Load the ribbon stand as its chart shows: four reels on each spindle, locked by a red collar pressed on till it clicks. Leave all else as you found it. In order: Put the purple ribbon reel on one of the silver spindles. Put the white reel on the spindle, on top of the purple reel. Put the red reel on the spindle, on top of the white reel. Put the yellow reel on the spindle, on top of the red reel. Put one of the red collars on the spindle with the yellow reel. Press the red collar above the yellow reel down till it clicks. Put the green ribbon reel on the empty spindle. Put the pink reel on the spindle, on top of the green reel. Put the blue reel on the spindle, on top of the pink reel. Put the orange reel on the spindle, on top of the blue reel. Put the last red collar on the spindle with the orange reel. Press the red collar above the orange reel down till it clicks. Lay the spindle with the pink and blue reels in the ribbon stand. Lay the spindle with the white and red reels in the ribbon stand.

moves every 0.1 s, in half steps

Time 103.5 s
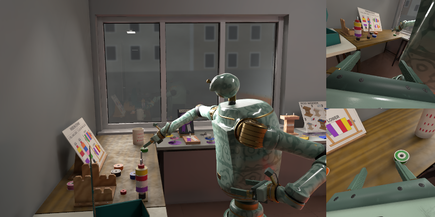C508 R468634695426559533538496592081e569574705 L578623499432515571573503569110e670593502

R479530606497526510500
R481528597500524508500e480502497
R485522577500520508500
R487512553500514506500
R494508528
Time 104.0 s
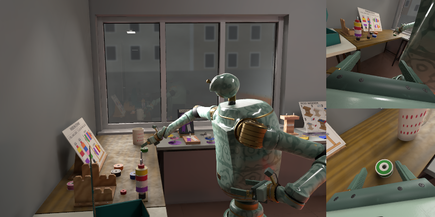C508 R464640716429555545554499584081e565576704 L578623499432515571573503569110e670593502

hold
hold
hold
hold
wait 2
R494514507
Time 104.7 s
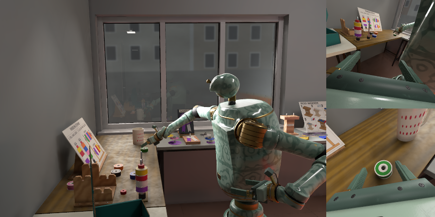C508 R463640716429555545554499584081e564576704 L578623499432515571573503569110e670593502

R486530515
R483538516
R486534513
R492530508
R492526506
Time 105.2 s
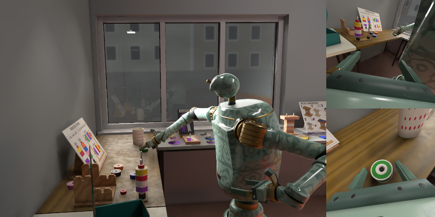C508 R460649719429554545554499584081e558579702 L578623499432515571573503569110e670593502

R497516503
hold
hold
R500498500500502500474
R500500500
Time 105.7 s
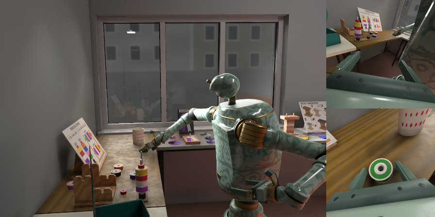C508 R459651720430555546554499584079e557580701 L578623499432515571573503569110e670593502

hold
hold
hold
hold
R502470492500498500500
R502442480500494500500
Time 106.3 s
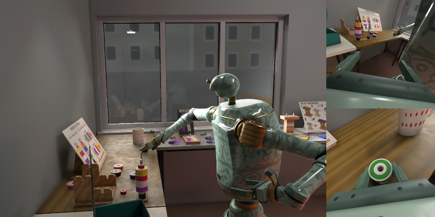C508 R459651720430555546554499584058e558579702 L578623499432515571573503569110e670593502

R502432449500486500500
R505438416500478500500
R505444400500474500500
R505446393500474500500
R505448391500474500500
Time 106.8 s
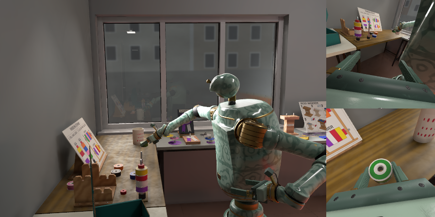C508 R460634701423555534540499592058e565575704 L578623499432515571573503569110e670593502

R505448393499474502500
R507448392499472502500
R507448392500472500500
R506450390500472500500
R507452388500472500500
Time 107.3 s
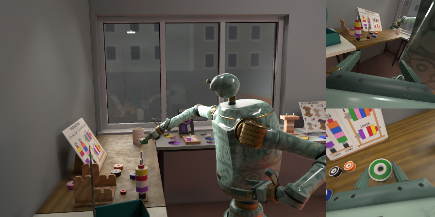C508 R463620670417554512514499599058e565573704 L578623499432515571573503569110e670593502

R509454388500472500500e473490492
R509458388500472500500
R509462386498470499500
R509468386498470499500
R510470384500470500500
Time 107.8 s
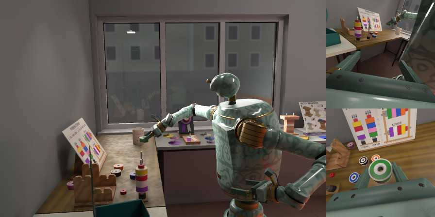C508 R465609640417555490488499599058e555572701 L578623499432515571573503569110e670593502

R512472385500472500500e443490474
R512474383500472500500e438486468
R512474383500470500500
R512476383500470500500
R513476385500470500500
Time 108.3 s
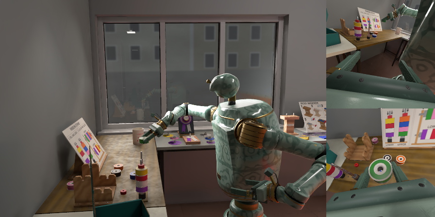C508 R468602609422555469463499593058e539569692 L578623499432515571573503569110e670593502

R512478389500472500500
R512480397500474500500
R510484420498478499500
R507486444498484499500
R504492470
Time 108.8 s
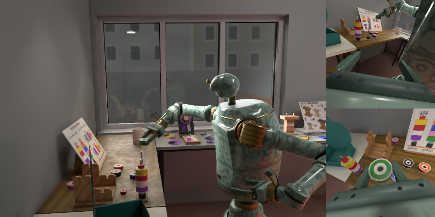C508 R470598585431555453444499583058e527566680 L578623499432515571573503569110e670593502

hold
hold
hold
hold
hold
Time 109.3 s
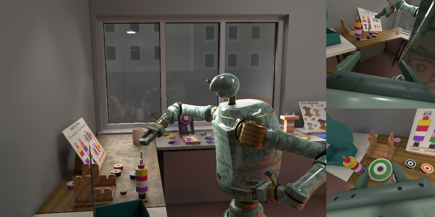C508 R471598584431555453443499582058e526566680 L578623499432515571573503569110e670593502

R497500472
R491500443
R488500426
R488502424e457492430
R492504433
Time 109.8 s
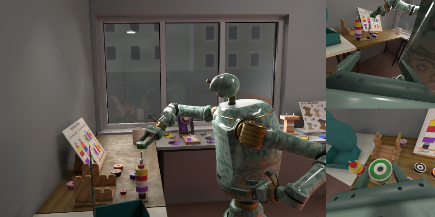C508 R468598570431555453443500582058e517566667 L578623499432515571572503569110e670593502

R494506446
R497518468
R497530489
R500550500
R502570501
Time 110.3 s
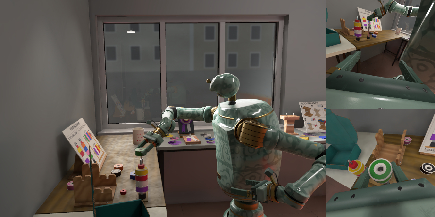C508 R467607562431555453443499582058e514570660 L578623499432515571573503569110e670593502

R502582501
R502586501
R502588501
R500586500
R502578501
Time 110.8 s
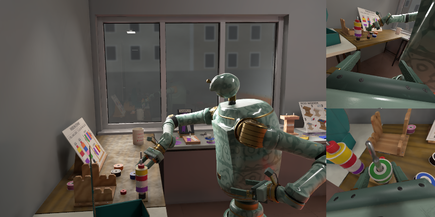C508 R467630562431555453443499582058e515585658 L578623499432515571573503569110e670593502

R502566501
R502548501499500502500
R499532502
R500516500
R502506501
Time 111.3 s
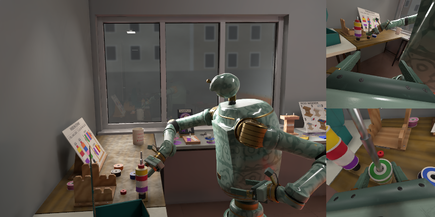C508 R467639562430554453443499582058e516592657 L578623499432515571573503569110e670593502

hold
hold
R500504500501500498521
hold
hold
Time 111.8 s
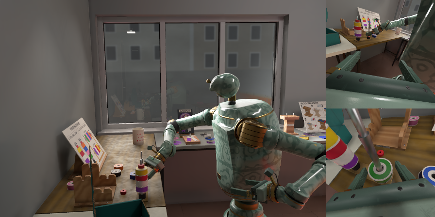C508 R467640562431555453443500582079e516593657 L578623499432515571573503569110e670593502

hold
R505494504
R521482514
R538466529
R543452545501502498503
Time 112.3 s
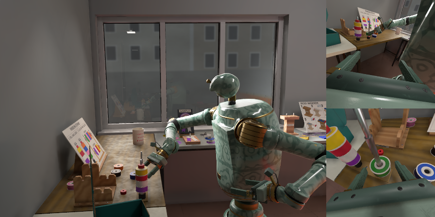C508 R472635567431555453443499582079e518591661 L578623499432515571573503569110e670593502

R538448558500508494500
R524452571500516485500
R511460580500524477500
R505464585499528475500
R503464586499530475500
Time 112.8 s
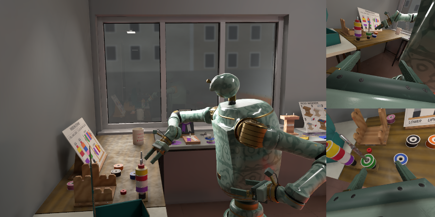C508 R477624586433565464460508591082e524581675 L578623499432515571573503569110e670593502

R503464586499530475500
R505462587499530475500
R505460587499528473500
R505460587499528473500
R503460586499530475500
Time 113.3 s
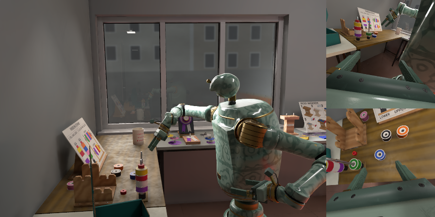C508 R479614609443579480487516598082e533570687 L578623499432515571573503569110e670593502

R504460582501528475500
R504466568500524479500
R503474549500518485500
R501486527500510492500
hold
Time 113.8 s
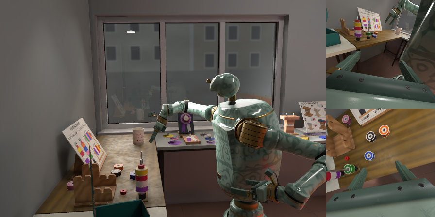C508 R479608622451586487505517598082e540564692 L578623499432515571573503569110e670593502

R499498502
hold
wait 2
B501500502
B504500507
B509500513
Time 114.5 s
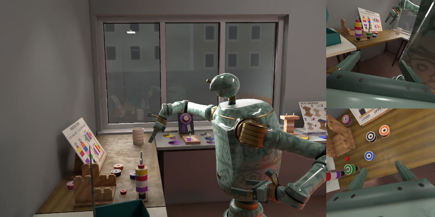C508 R478607621451586487504517599082e538564692 L578623499431515571572503569110e670593502

B515500521
B520500528
B523499534
B526499539
B530500544
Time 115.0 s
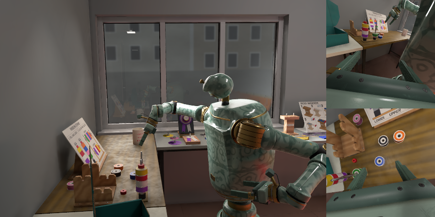C508 R463607605453586482493517598082e515564682 L576623495424515563564503577110e667593508

B533501548
B534500550
B535500552
B535500552
B535501551
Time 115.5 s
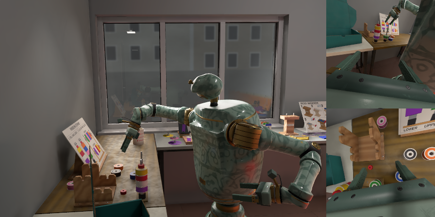C508 R441607575457586474475517595082e478564660 L572623487414515548549503587110e659593517

B534500549
B532500546
B529500543
B526500538
B522500532
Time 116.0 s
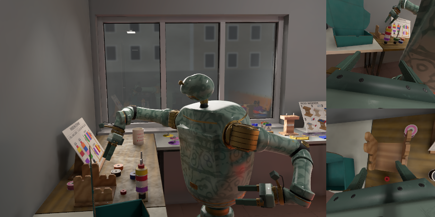C508 R426608545462587467460517590082e449564635 L570623479407515533534503594110e651593523

B517500526
B512500519
B508500512
hold
hold
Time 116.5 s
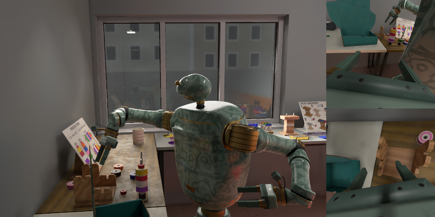C508 R422608533464587465454517587082e440564624 L570623476405515527528503596110e648593525

hold
hold
hold
R484498520504510493500
R467498543509520484500
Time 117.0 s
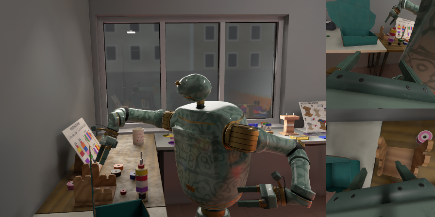C508 R422607534465587467457516589082e440564625 L570623477405515527528503596110e648593525

R458498555510526478500
R455500558510528478500
R453504557512530479500
R449512556513530477500
R443522555513528477500
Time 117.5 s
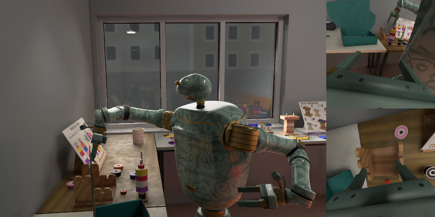C508 R409609549478596483484513598082e441563627 L570623477405515527528503596110e648593525

R439532556512528479500
R436548551512526480500
R431564545511524482500
R432576535508520486500
R435584525505516489500e481526457
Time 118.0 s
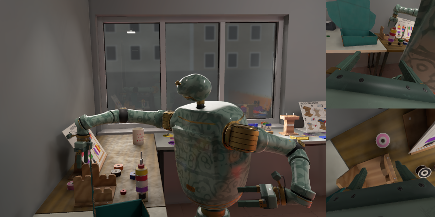C508 R392623562494600496509505600082e439567622 L570623477405515527528503596110e648593525

R439586518505512491500e482526451
R445580512505510495500
R458566509505508497500
R471546506502506499500
R485524502
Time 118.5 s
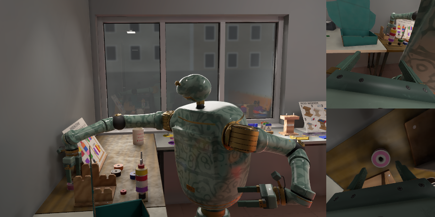C508 R380641565501600500517500598082e435574609 L570623477405515527528503596110e648593525

hold
hold
R500498500
hold
hold
R497516503
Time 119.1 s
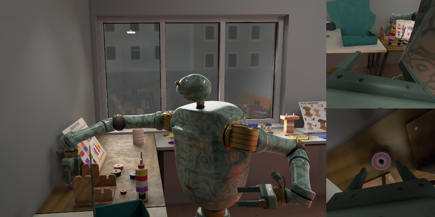C508 R379642566500600500518500598082e435575609 L570623477405515527528503596110e648593525

R492534506
R492540506
R495536505
R499532502
R500526500
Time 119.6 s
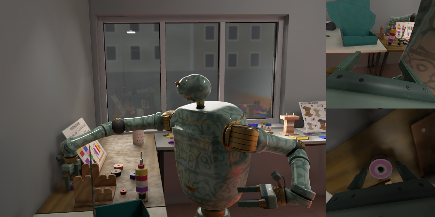C508 R377652567500600500518500598082e435580606 L570623477405515527528503596110e648593525

R500514500
R500504500
hold
R502500501500500500474
hold
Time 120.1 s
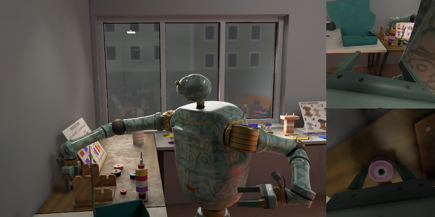C508 R377654567500600500518500598067e435581606 L570623477405515527528503596110e648593525

hold
hold
hold
R500498500500500500495
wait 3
R501472496
R506442487500498500500
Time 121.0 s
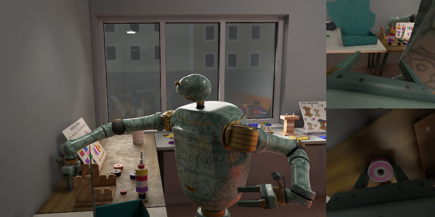C508 R377652566500600500518500598059e435580606 L570623477405515527528503596110e648593525

R514424464500496500500
R522424444500494500500e494460484
R526424428501494498500
R527426425501494498500
R528426423500494500500
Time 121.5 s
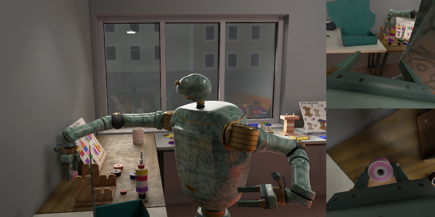C508 R382632552500600500513500599059e434570602 L570623477405515527528503596110e648593525

R529428425500492500500
R531434434500490500500
R531442450500484500500
R531458478500476500500
R537472502501468498500
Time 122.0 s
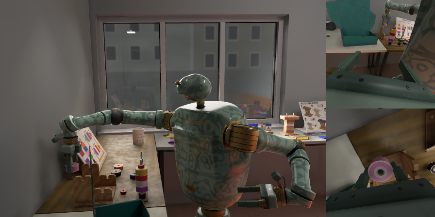C508 R390617537500600500503500600059e433563595 L570623477405515527528503596110e648593525

R552484515499466498500e504490545
R570494518499470498500e507490556
R589504517500476500500
R601508516500480500500
R610514514501482498500
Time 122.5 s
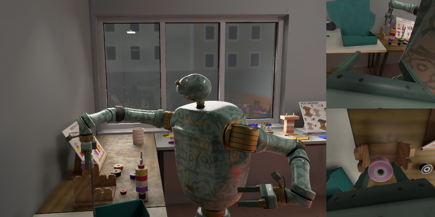C508 R410615541499600500475500597059e435561609 L570623477405515527528503596110e648593525

R610514514501484496500
R606514515501486496500
R596512512501486498500
R578510511501488498500
R556506507501492498500
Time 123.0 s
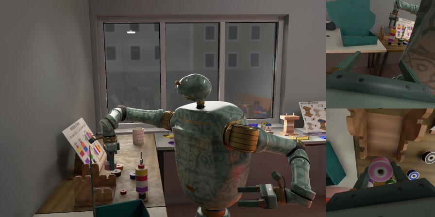C508 R434618544499600500463500593059e437562616 L570623477405515527528503596110e648593525

R530504504501496498500
hold
hold
hold
B499499500
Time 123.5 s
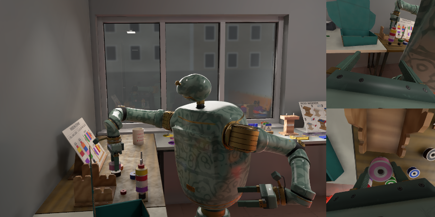C508 R439619545500600500460500592059e437562617 L570623477405515527528503596110e648593525

B497496500
B493493500
B490488500
B486484500
B483480500
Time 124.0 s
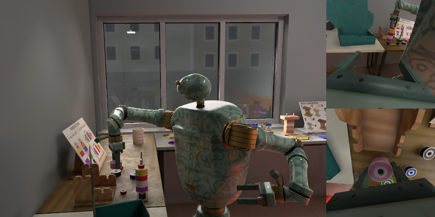C508 R440619549500600500460500592059e438562623 L571623481405515527528503596110e649593532

B480477500
B477474500
B474471500
B472468500
B470465500
